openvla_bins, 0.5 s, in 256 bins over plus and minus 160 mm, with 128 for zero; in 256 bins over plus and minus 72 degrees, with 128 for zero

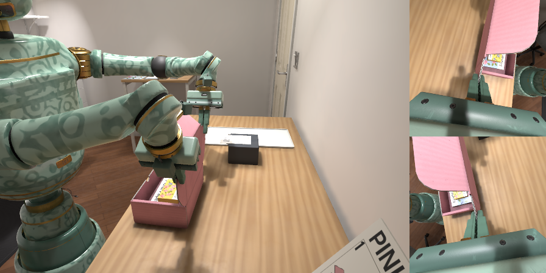R -56 90 548, 12 62 77, 98 6 -19, 2. L -5 -21 795, -7 99 -8, -98 -5 19, 2. Base. Camera 474, -3 -92 -40

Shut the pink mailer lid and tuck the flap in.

115 126 134 129 166 143 0 114 129 127 126 91 111 0 128 128 128
